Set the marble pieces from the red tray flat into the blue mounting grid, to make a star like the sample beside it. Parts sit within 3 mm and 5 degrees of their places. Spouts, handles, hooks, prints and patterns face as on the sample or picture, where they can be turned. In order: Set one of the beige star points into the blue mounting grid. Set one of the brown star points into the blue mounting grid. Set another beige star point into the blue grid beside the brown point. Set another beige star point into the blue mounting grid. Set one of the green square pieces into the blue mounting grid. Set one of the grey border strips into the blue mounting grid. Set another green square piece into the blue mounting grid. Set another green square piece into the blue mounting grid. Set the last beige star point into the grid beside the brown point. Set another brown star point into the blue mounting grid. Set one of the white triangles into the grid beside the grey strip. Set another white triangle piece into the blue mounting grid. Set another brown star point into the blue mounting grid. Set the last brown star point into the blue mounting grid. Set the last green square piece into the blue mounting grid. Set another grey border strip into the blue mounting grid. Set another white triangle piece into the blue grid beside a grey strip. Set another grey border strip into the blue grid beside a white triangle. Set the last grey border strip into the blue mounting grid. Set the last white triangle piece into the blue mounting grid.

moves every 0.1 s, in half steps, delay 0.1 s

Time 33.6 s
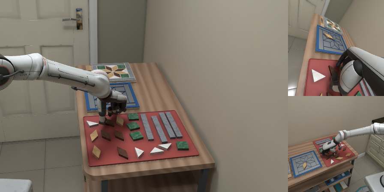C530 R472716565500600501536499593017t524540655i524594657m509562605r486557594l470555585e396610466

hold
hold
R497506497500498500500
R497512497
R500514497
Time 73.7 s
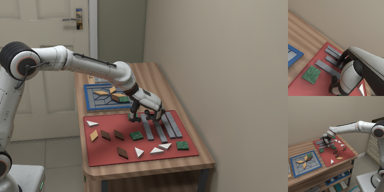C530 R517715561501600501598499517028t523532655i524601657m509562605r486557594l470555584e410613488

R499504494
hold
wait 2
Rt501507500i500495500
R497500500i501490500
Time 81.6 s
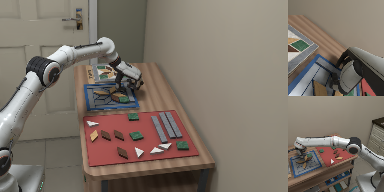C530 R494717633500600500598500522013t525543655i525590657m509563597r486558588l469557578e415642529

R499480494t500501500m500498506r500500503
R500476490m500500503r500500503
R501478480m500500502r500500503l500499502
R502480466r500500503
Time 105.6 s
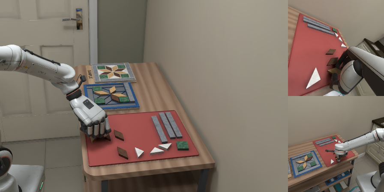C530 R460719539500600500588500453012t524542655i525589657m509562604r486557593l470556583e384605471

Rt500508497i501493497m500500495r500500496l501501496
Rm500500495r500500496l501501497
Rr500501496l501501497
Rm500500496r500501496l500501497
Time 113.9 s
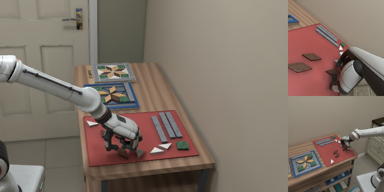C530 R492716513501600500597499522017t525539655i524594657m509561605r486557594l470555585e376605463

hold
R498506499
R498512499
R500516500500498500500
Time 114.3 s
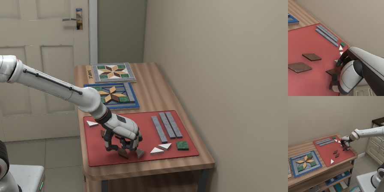C530 R492716513501600500598499522017t525539655i524594657m509561605r486557594l470555585e376605463

R500514500
R498508499
R498504499
hold
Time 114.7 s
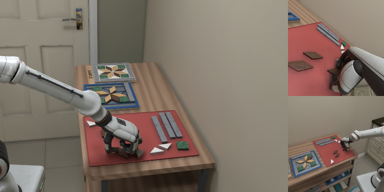C530 R492719513501600500597499523017t525539655i524594657m509561605r486557594l470555585e378605463

hold
hold
Rt500505500i501494500
hold
hold
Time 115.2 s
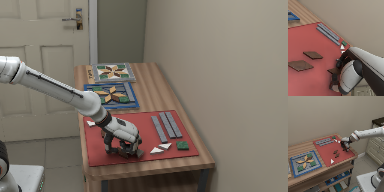C530 R492720513501600500597499523014t525541655i525591657m509561605r486557594l470555585e378605463

Rt500498499i500499499
Rt500501498i500497498m500500499r500500499l500500499
Rt500504498i501494497m500500496r500500496l500500496
Rt500506498i501493497m500500495l501500496
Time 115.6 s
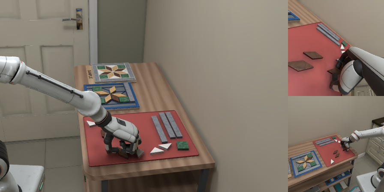C530 R492719513501600500597499523013t524541654i525589656m509561604r486557593l470555583e378605463

Rm500500495r500500496l501501496
Rt501507498i501493498m500500495r500500496l501501496
Rm500500496r500500496
R500496497m500500496r499500496l501501497
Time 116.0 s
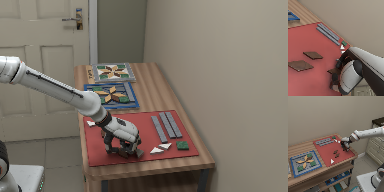C530 R492719513501600500597499523012t524541655i525589657m509562597r486557587l470556578e378605463

R500492497i501493497m500500496r499501496l500501497
R499480502
R497468503500498500500m500500496r500501496l500501497
R495462512500494500500
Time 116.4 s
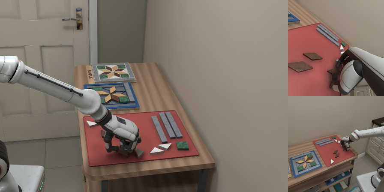C530 R491715514501600500597499524012t525541655i525588657m509562593r486558583l470558575e376605463

R491466524500490500500m500501497r500501497l500501498
R488472540500484500500
R485482553500476500500m500502498r500502498l500501499
R481490564500470500500
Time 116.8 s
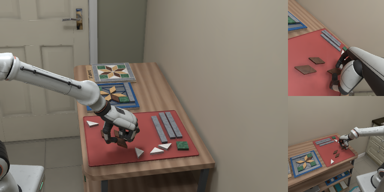C530 R489710522501600500594499535013t525541655i525588657m509563590r486559581l469559573e375605462

R476496573502468501500
R475498581502466501500r499502499
R475498581502464501500
R475500578503464503500
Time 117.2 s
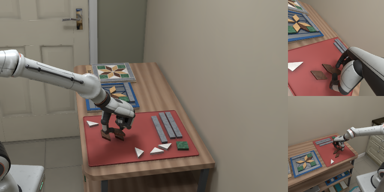C530 R484709539501600499581500558014t525541655i525588657m509564589r486561579l469559572e379605464

R475500581504464501500
R475498581504466501500
R475498581504466501500
R475500581504464501500
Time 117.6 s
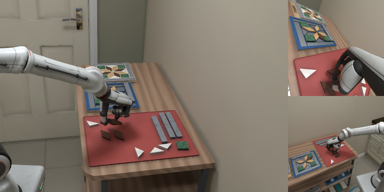C530 R479709557501600499563500577014t525541655i525588657m509564589r485561579l469559572e386605469

R475500581502464501500
R475498581502466501500
R477498579504466501500
R475498581504464501500
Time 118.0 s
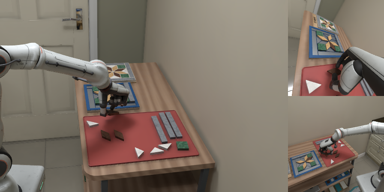C530 R473709575501600499540501592014t525541655i525588657m509564589r485561579l469559572e394607477

R475498581504464501500
R477500579503466503500
R475500578503466503500
R475500581504466501500
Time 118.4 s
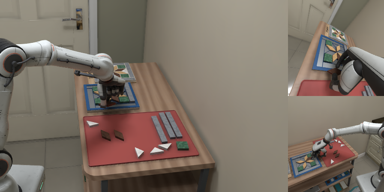C530 R468709593501600499514501599014t525541655i525588657m509564589r485561579l469559572e402610487

R477498579503466500500
R478500575502468501500
R481504564503472503500
R484508551504476501500
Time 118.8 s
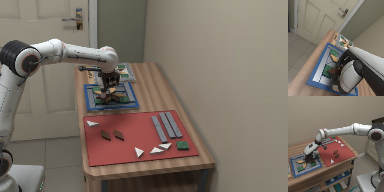C530 R463710609501600499489501599014t525541655i525588657m509564589r485561579l469559572e409617499

R487510538503484500500
R491510526502490501500
R494510516502492501500
R496506507
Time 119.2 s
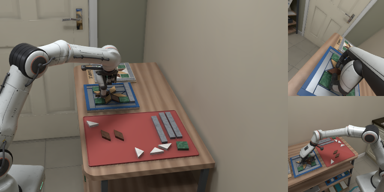C530 R461712616501600500479500598014t525541655i525588657m509564589r485561579l469559572e412621505

hold
R500500500
hold
hold
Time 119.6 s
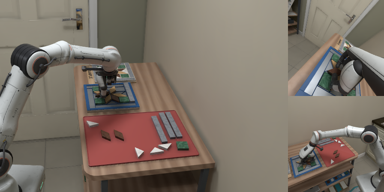C530 R461713617500600500479500598014t525541655i525588657m509564589r485561579l469559572e412621505

hold
R498498499
R498502499
R498506499500502500500
R497508497
R497508497
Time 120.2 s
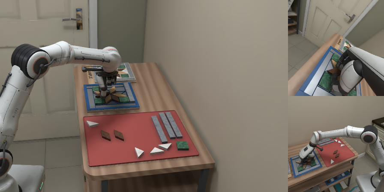C530 R461714617500600500480500598014t525541655i525588657m509564589r485561579l469559572e412621506

R498506499
R498504499
R498502499
hold
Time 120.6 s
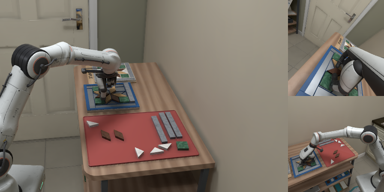C530 R460716617500600500480500598014t525541655i525588657m509564589r485561579l469559572e413621506

hold
Rt500504499i501497499
Rt500501500i500500501
Rt500499500i500501500
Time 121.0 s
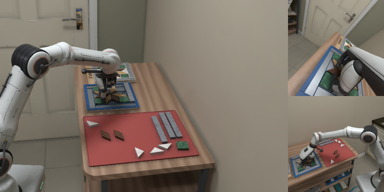C530 R460716617500600500480500598014t525541655i525588657m509564589r485561579l469559572e413621506

Rt500498500i500502500
R500500497t500497500i500503500
Rt500496500i499504500
Rt500496500i499504500
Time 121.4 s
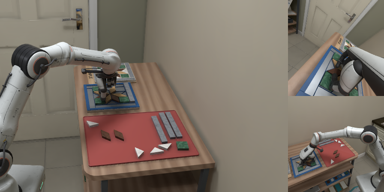C530 R460716617500600500480500598016t525540655i525590656m509564589r485561579l469559572e413621506

Rt500496500i499504500
hold
Ri499503501
R498496499
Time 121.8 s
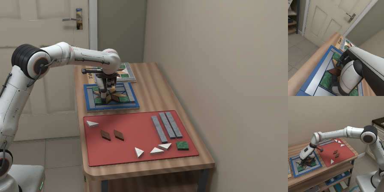C530 R460716617500600500480500598022t524536655i524593656m509564589r485561579l469559572e413621506

R498488499r501500500l499500500
R498482496t500501500
R498478493t500503500m500499505r501499502l500499502
R498478483500504500500t500504500i500499500m500498510r500497509l501497507
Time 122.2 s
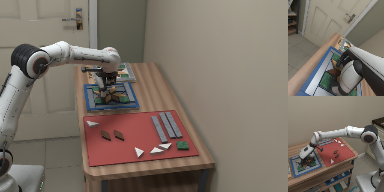C530 R460713616500600501480500598022t524536655i524595657m509563590r487561580l468559573e412620505

R497480469500508500500m500497511r499499507l501498505
R495484452500512500500m500499510r499499504l502498507
R491488436500516500500m500500507r500497505l501501504
R491492420500518500500r500497505
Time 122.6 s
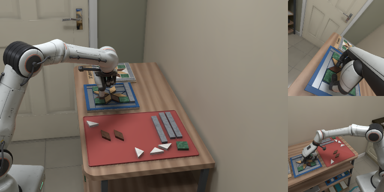C530 R459710606500600501489499599017t525539655i524594657m509561603r486558588l469556581e407615496

R490496411500520500500l500500502
R488498407498522499500r500500503l500499502
R488500405497522500500r500501502
R489500403497522500500r500501502l501499501
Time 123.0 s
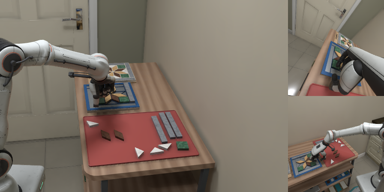C530 R457709586501600502506498600017t524539655i524594657m509561605r486556593l469556583e396608481

R491500404497524500500l501499501
R490502411497522500500
R491508423497518500500
R492514437497514500500
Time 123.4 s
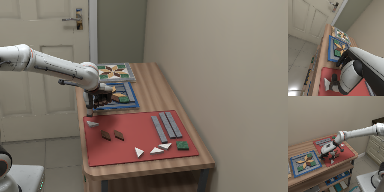C530 R455710567501600502523498597017t524539655i524594657m509561605r486557594l470555584e384605468

R495518452497510500500
R497518466497506500500
R498518477497504500500
R497512487
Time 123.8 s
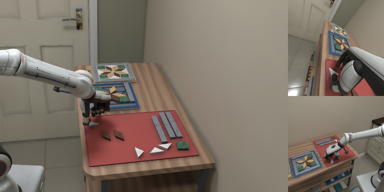C530 R455715559501600501529499596017t524539655i524594657m509561605r486557594l470555584e380605464

R499506494497502500500
hold
R500500497500500500500
hold
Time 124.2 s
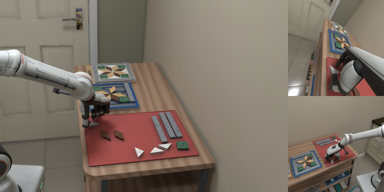C530 R455716559500600500529499596017t524539655i524594657m509561605r486557594l470555584e380605464

hold
hold
R500506500
R500512500
R500514497
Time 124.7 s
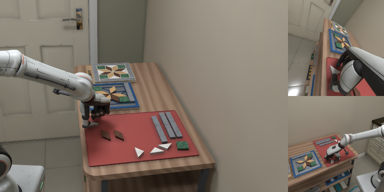C530 R455717559500600500529500596017t524539655i524594657m509561605r486557594l470555584e381605465

R500512497
R500508497
R498504499
hold
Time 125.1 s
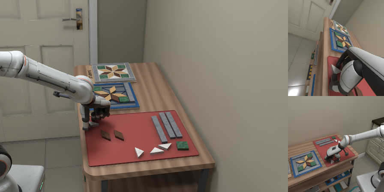C530 R455719559500600500529500596017t524539655i524594657m509561605r486557594l470555584e382605466

hold
R501498498
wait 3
Rt500505500i501494500
hold
Ri501494500
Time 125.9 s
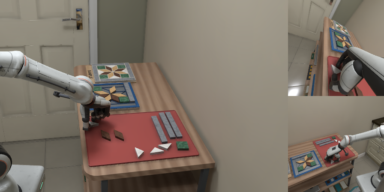C530 R455719559500600500529499596012t525542655i525590657m509561605r486557594l470555584e382605466

Ri501494500
Rt500499499i500498499
Rt500502498i500496497m500500497r500501497l500501498
Rt501505497i501494496m500500495r500500496l501501496
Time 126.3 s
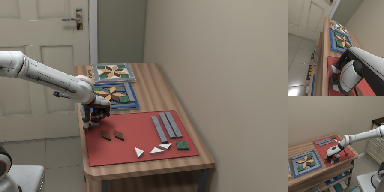C530 R455719559500600500529499596012t524542655i525588657m509561604r486557593l470556584e382605466

Ri501495497r500500496
Rt501508498i501493498m500500495r500500496l501501496
Rm500500496r500500496l501501497
R498496499t500508497m500500496r500500496l500501497
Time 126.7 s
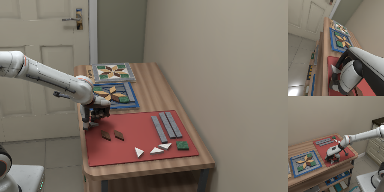C530 R455719559500600500529499596012t525542655i525588657m509561598r486557588l470557579e382605466

R498490499m500500496r500501496l500501497
R500480500m500500496r500501496l500501497
R503468503500502500500m500500496r500501496l500501497
R507462511500506500500m500501496r499501496l500501497
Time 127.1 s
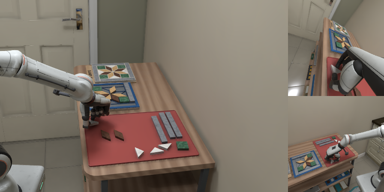C530 R455716559501600501530499596011t525542655i525588657m509562593r486558584l470558576e381605465

R512464523500512500500
R518472538500518500500
R525482552500524500500m500502499r500502499l500500499
R530490561500528500500
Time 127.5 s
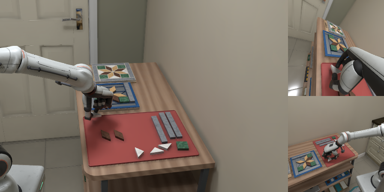C530 R459709567500600500542500591012t525542655i525588657m509563590r486559580l469559573e383605467

R534494566501530498500
R532498568501530498500r499502499
R533498571501532498500
R536498573501534498500
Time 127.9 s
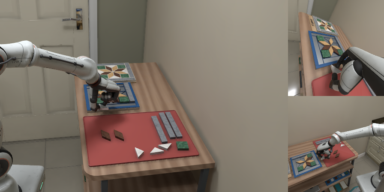C530 R466709583499600500563501578013t525542655i525588657m509564589r485561579l469559572e391606478

R537498574503534497500
R539500579501536496500
R539500579500536497500
R539498579501536498500
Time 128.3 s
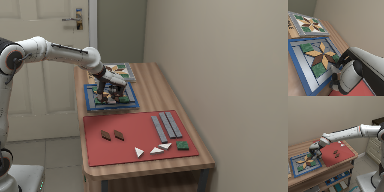C530 R475709601499600500581501558013t525542655i525588657m509564589r485561579l469559572e399612494

R539498579503536497500
R539500576501536496500
R532504568500532497500
R529506560501528498500
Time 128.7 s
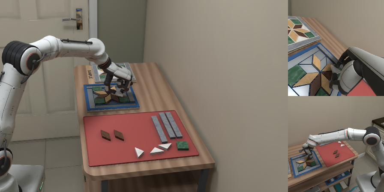C530 R483709617500600500594500535013t525542655i525588657m509564589r485561579l469559572e406622511

R523508545501520498500
R516510531501514498500
R509508520501510498500
R505508512501506498500
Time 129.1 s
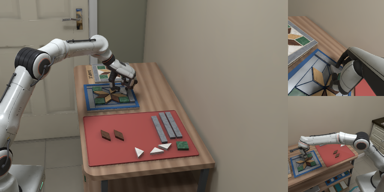C530 R487712625500600501597500522013t525542655i525588657m509564589r485561579l469559572e410631521

R502504504
R500500500
hold
hold
hold
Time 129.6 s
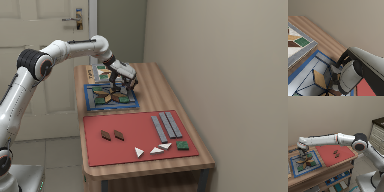C530 R488712626500600501598500522013t525542655i525588657m509564589r485561579l469559572e410632522

R498500499
R500504500
R498508499
R500508497
R500508497
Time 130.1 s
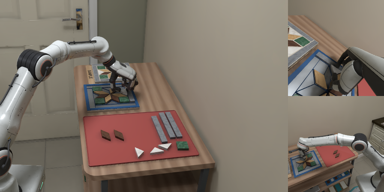C530 R488714627500600501598500522013t525542655i525588657m509564589r485561579l469559572e410632522

R500508497t499507497i502492496
R498506499
R498502499
R498502499
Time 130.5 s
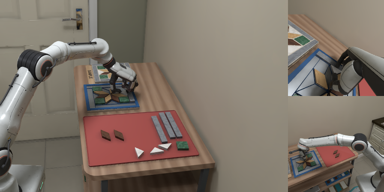C530 R488716627500600501598499522013t524542655i525588657m509564589r485561579l469559572e411633522

hold
hold
Rt500504499i500496499
Rt500501500i500500501
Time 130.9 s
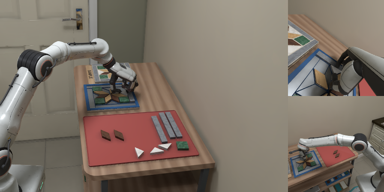C530 R488716627500600501598499522013t524541655i525587657m509564589r485561579l469559572e411633522

Rt500499500i500501500
Rt500498500i500502500
Rt500497500i500503500
Rt500496500i500504500
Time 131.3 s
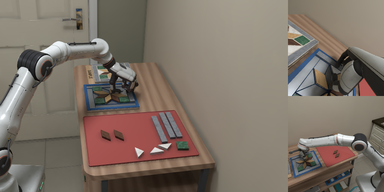C530 R488716627500600501598499522015t524540655i525588656m509564589r485561579l469559572e411633522

Rt500495500i500505501
Ri499505501
Rt500496500i499505501
hold
